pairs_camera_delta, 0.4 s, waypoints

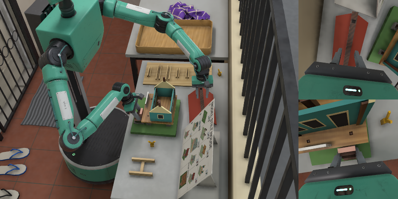R -56 83 2005, 43 65 62, -16 74 -66, 43. L 292 -21 2001, 8 79 61, -100 4 9, 41. Base. Camera 1595, -8 -67 -74

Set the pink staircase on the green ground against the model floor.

R: position x=+2 y=+7 z=+7 rotation rx=+0.1 ry=+0.0 rz=+0.0 grip=-10 | L: position x=+0 y=+0 z=+0 | base forward=+0 left=+0 turn_left=+0.0
